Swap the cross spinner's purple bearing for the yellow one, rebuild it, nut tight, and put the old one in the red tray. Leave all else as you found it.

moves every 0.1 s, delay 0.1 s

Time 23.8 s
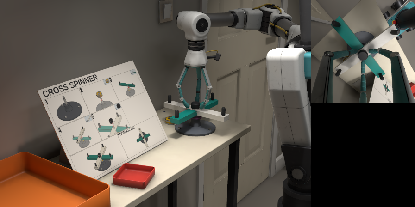C519 R536645663500600499454500411043t500472699i524513699m476514699e610577712

hold
R500499498500513500500
hold
hold
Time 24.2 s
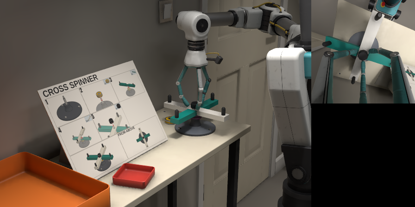C519 R536645663500600500424500435043t500472699i524513699m476514699e610576712

hold
Rt500502500i498499500m502499500
R501499499500499500500t500504500i496498500m504498500
Rm504498500
R500499499500498500500t500504500i496498500m504498500
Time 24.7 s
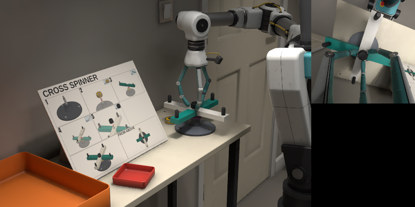C519 R536645663500600500424500434036t500476699i521512699m479512699e610576712

R500499499500497500500t500504500i496498500m504497500
R500499498500492500500t500504500i496498500m504497500
R500498498500473500500t500499500i496498500m500499500
R500498498500452500500t500503499i496497498m505497498
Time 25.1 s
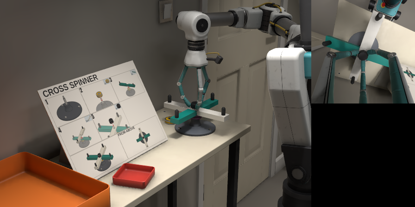C519 R536645663500600500431500428031t500478699i517511700m480510700e610576712

R500499499500435500500t500511497i488492496m515493495e501503500
R500499499500427500500t500516495i482488492m521490492
R501499499500424500500t500512496i486490494m515492495
R500498499500423500500
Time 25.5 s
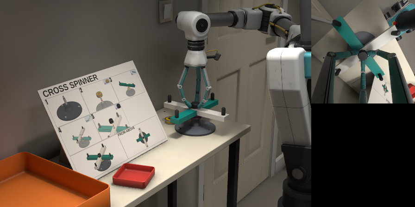C519 R536645663500600500496500400027t500479699i515511699m483510699e610577712

R500498499500423501500t500511497i487489495m514491495e504504501
R500498499500423501500
R500498499500423501500
R500498498500423500500t500513496i484487493m516490494
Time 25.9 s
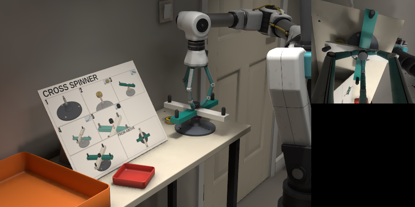C519 R536645663500600500571500429027t500479698i515511699m483510699e610579712

R499498498500423500500t500515495i482486492m518489493e500503500
R499498498500423500500t500516495i480484491m521487492
R499498498500423501500
R500498498500423501500
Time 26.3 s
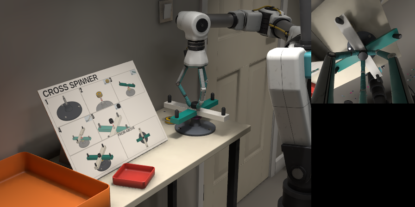C519 R536645664501600500600499505026t500480698i515511699m483510699e610580712

R500498498500423501500m520487492e504504501
R499498498500423500500
R499498497500423500500
R499498497500423500500e501502500
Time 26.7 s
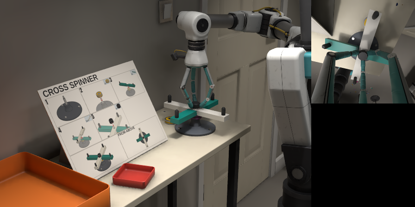C519 R536645664500600500564500577026t500480698i515511699m483510699e609581712

R500498497500422500500
R500498497500422500500
R500498497499422500500
R500498497499423500500
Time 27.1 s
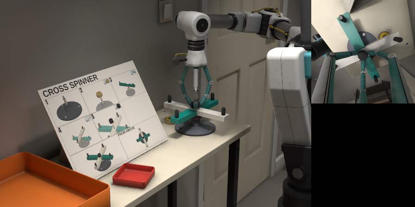C519 R536645664500600500486500599026t500480698i515511699m483509699e609582712

R501498497499423500500i481483491e504503501
R501498497500423500500
R501498497500423500500
R501498497500423500500
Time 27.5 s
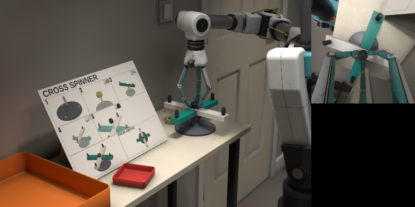C519 R536645664500600500418500557026t500480698i515511699m482509699e609582712

R501498498500423500500e503501500
R501498498500426500500i482483491m521487492
R501498498500446500500
R501498498500468500500t500511497i489487495m513491495
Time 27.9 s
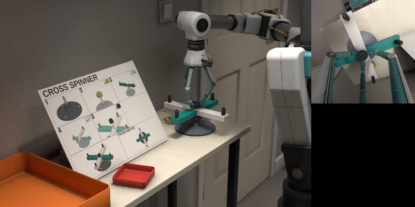C519 R536645663500600500402500483026t500480698i515511699m482509699e609583712

hold
hold
Rt500512497i488486495m515491495
Rt500514496i486485493m517489494
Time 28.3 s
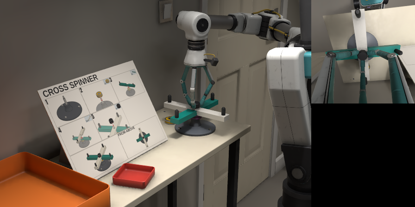C519 R536645663500600500404500471027t500479699i515511699m482509699e609583712

Rt500511497i488488495m514491495
Rt500504499i496496499m505497499
R501498499500501499500t500499500i501500500m499500500
R501498499500502499500t500499500i501501500m499501500
R501499499500506500500t500498500i502500500m499500500
R500499498500525500500t500497500i502500500m498500500
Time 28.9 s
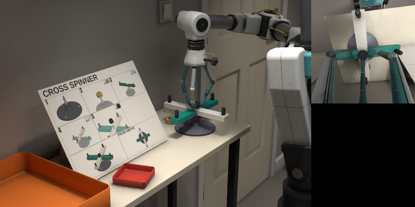C519 R536645663500600500404500473031t500477699i517512699m480511699e609583712

R500499498500547500500t500496500i503501500m497501500
R500499498500565500500t500499500m497501500
R500499499500573500500t500499500i503502500e503496500
R500499499501576500500i503501500m499501500
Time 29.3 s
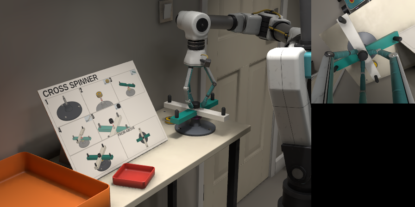C519 R536645663500600499404500529038t500475699i520514699m477512700e609583712

R500499499501577500500t500499501i503500500m499501500
R500499498500577500500t500499501m499501500
R500498499500577500500i502500500m500501500
R501498499500577500500t500499500i501500500m500501500e505497501
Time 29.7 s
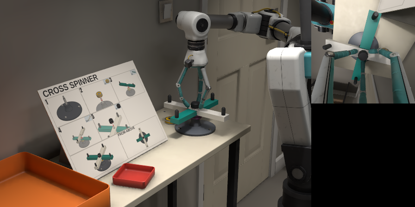C519 R536645663500600500457500590041t500473700i523514699m476513700e609582712

R500498499500577500500
R500499498500578500500
R500499498500578500500
R500499499500578500500
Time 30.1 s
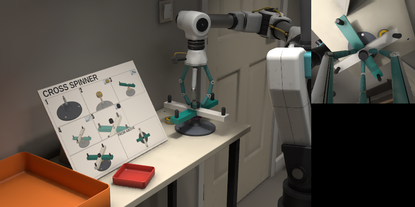C519 R536645663500600499538501592042t500472700i524514699m476514700e610581712

R500499499501577500500e502496500
R500499499501577500500
R500499498500577500500
R501499498500577500500
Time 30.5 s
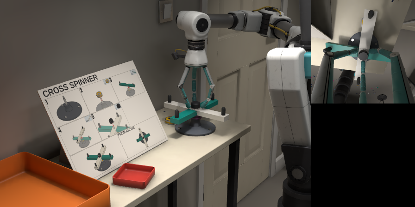C519 R536645663500600500594500534042t500472700i524514699m476514700e610580712

R501499498500577500500e503497500
R501499499500577499500
R500498499500578499500
R500499498500578500500
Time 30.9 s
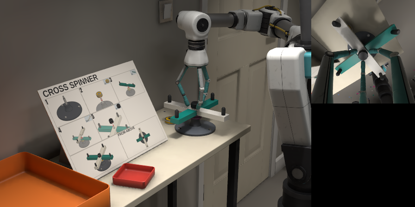C519 R536645663500600500588500453042t500472700i524514699m476514700e610579712

R500499498500578500500e503495500
R500499498501577500500
R500498499500577500500
R500498499500577500500
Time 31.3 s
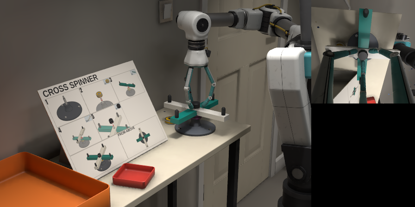C519 R536645663500600500525500403042t500472700i524514699m476514700e610577712

R500499499500577500500
R500499499500577499500e502496500
R500499498500574499500
R500499499500555500500
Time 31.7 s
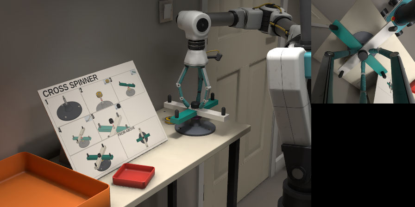C519 R536645663500600500445500416042t500472700i524514699m476514700e610576712

hold
R500499499500513500500
hold
R500499498
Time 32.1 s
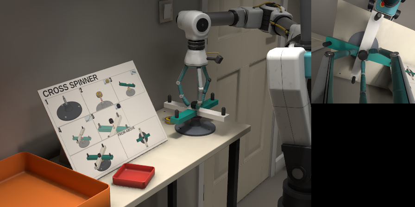C519 R536645664500600500424500435042t500472700i524514699m476514700e610576712

hold
Rt500503500i498499500m503499500
Rt500505500i496498500m504497500
R500499499500499500500t500505500i496498500m504497500
Rt500505500i496498500m504497500
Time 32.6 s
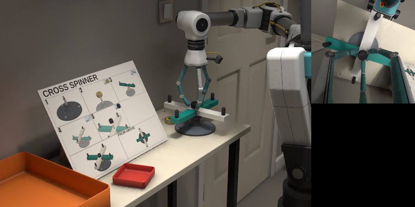C519 R536645663500600500424500435035t500476700i521512699m479512700e610576712

R500499499500498500500t500501500i496497500m505498500
R500499498500497500500i496497500m505498500
R500499498500492500500i500499500m500500499
R500499498500473500500t500509498i492496498m509495497
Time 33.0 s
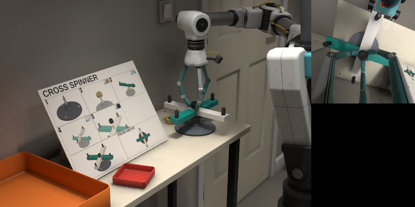C519 R536645663500600499426500433031t500477700i518510700m482510700e610576712

R501499498500452500500t500516495i484491494m518491493
R500498498500435501500t500520493i478487491m525488491e503504501
R500498498500427501500i479486491
R500498498500424501500t500518494
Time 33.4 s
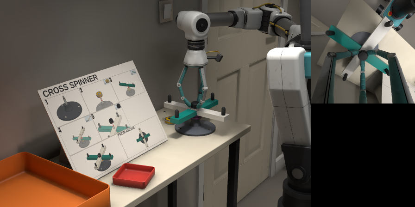C519 R536645664500600499466499406027t500480699i516510699m482508699e610577712

R500498498500423500500
R500498498501423500500m524490491e500503500
R500498498501423500500
R500498498500423501500
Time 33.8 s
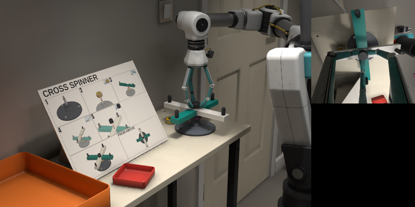C519 R536645664500600500546499411027t500480699i516510699m483509699e610578712

R500498498500423500500t500512497i485490494m517493494
R500498498500423500500m517494494e503503501
R500498498500423500500i485489494
R500498498500423500500
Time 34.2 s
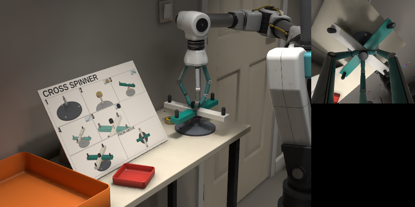C519 R536645663500600500597500474027t500480699i517510699m483510699e609579712

R501498498500423500500
R501498498500423501500t500511497e505503501
R500498499500423501500
R500498499500423500500
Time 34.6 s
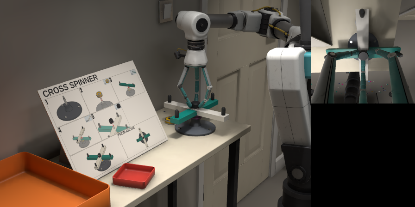C519 R536645663500600500584500554027t500480699i518510699m483510699e609580712

R500498499500423500500
R500498498500423500500
R500498498499423500500e504503501
R500498498500423500500t500512496i483489493m518492494
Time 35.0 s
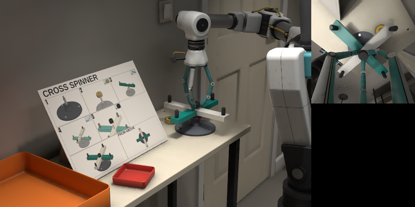C519 R536645663500600500517500598027t500480699i517510699m483510699e609582712

R500498498500423500500t500511497
R500498498500423500500i484489494m517492494
R500498498500423500500t500513496i482488493m520491493e503504501
R500498498500423500500t500515496i480486492m523490492
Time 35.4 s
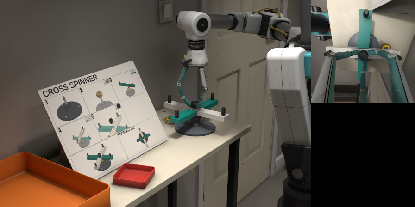C519 R536645663500600500439500579027t500480699i517511699m483510699e609582712

R500498498500423500500t500516495i478485491m525489491
R500498498500423500500e502502500
R500498498500427500500
R500498498500446500500m525490491
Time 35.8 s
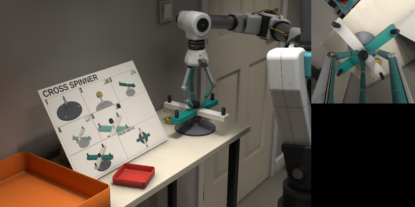C519 R536645664500600500400500509027t500480699i517510699m483509699e609583712

hold
hold
hold
hold
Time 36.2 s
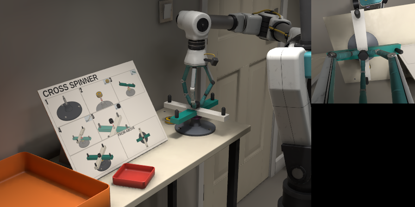C519 R536645664500600500404500473027t500480699i517510699m483509699e609583712

hold
Rt500512496i483489493m519493493
Rt500504499i494496498m507498498
R500498498500501500500t500499500i501500500m499500500
R500498498500506500500t500499500i501501500m499501500
R500498498500525500500t500499500i502501500m499501500
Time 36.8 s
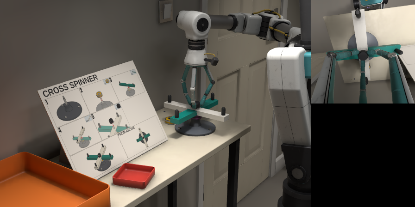C519 R536645664500600500404500474031t500478699i518511699m481510700e609583712

R500498498500547500500t500498500i502501500m499501500
R500499498500564500500t500495500i505503500m496503500e502498500
R500499498500573499500t500495500i504502500
R500499499500576500500t500497500i503501500m497502500
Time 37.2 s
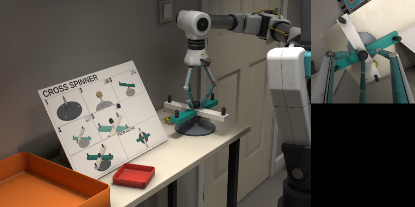C519 R536644663500600500405500530040t500473699i522514699m477513700e609583712

R500499499500577500500
R500499499500577500500i501500500e505498501
R501499499500577500500
R501499499500577500500
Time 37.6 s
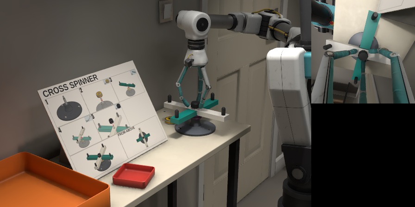C519 R536645663500600500458500591042t500472699i524514699m476513700e609582712

R500499499500578500500e503496500
R500499499500578500500
R500499499500578500500
R500499498500577500500
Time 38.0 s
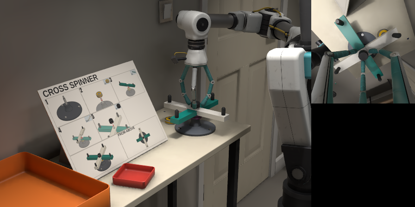C519 R536645663500600499539501592042t500472699i524514699m476513700e610581712

R500498498500573499500e502497500
R500498498500554499500
hold
R501499499501513500500
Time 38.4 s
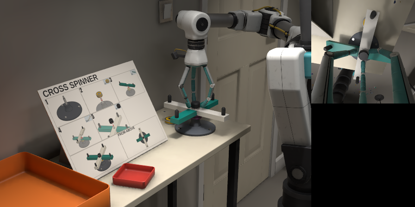C519 R536644663500600499587500550042t500472699i524514699m476513700e610580712

hold
hold
hold
R500499498t500502500i498499500m503499500
R500499498500499500500t500505500i496498500m505497500
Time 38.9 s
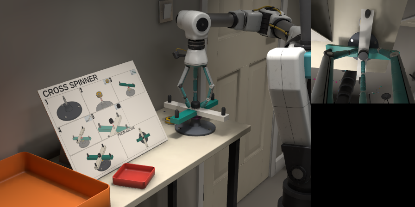C519 R536644664500600500588500547042t500472699i524514699m476513700e610580712

hold
R500499498500498500500t500505500i496498500m505497500
R500499499500497500500t500505500i496498500m505497500
R500499499500492500500t500505500i496497500m501500500
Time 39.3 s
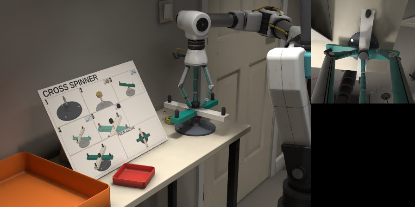C519 R536645663500600500588500548031t500479699i520512700m481511700e610580712

R500499499500473500500t500501500i498499500m503498499
R500499499500452500500t500507498i490494497m512493496
R500499499500436500500t500512496i484489494m519490493
R500499499500428500500e503503501
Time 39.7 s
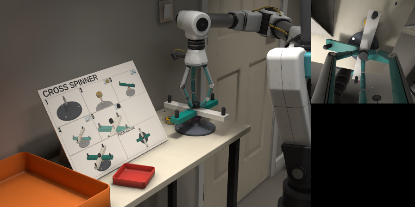C519 R536645663500600500569500572028t500480700i518512700m482509700e609581712

R500498499500425500500t500512496i486489494
R500498499500424500500
R500498498500423500500m518492494
R500498498500423500500e503503501
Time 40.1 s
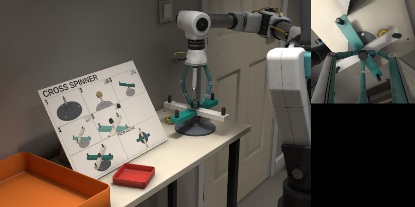C519 R536645664500600500497500600027t500481699i517511699m482509700e609582712

R500498498500423500500
R500498498500423500500
R500497498499424500500t500512496i486487494m519491493
R500497498499424500500e504502501
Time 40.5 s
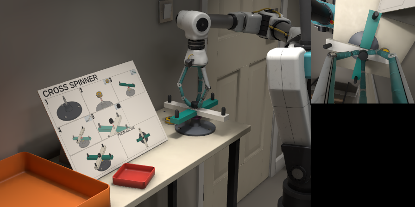C519 R536644664500600500424500565027t500481699i517511699m483510700e609583712

R500496498499424500500t500514495i484486493m521490492
R500495498500427500500t500516495i481485492m523488491
R500496498500446500500t500517494i480485491m523487491
R500498498500468500500
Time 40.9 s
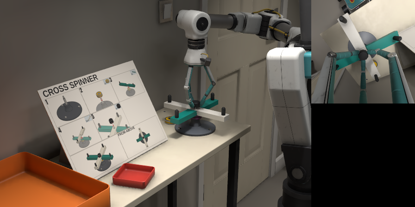C519 R536644664500600500400500490027t500481699i518510699m484510699e609583712

hold
Rt500514496i483487493m519489493
Rt500511497i486489495m515491495
Rt500514496i484488493m518490493
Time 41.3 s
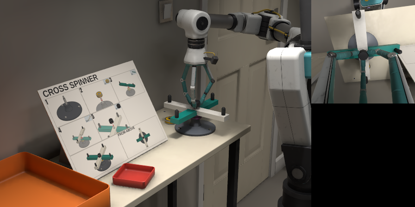C519 R536644664500600500404500472027t500480699i518510699m484510699e609583712

R501498498t500512497i486490495m515491495
R501492498
R502485498500501500500t500514496i484488494m518489494
R509479499500506500500t500516495i482487492m520488492
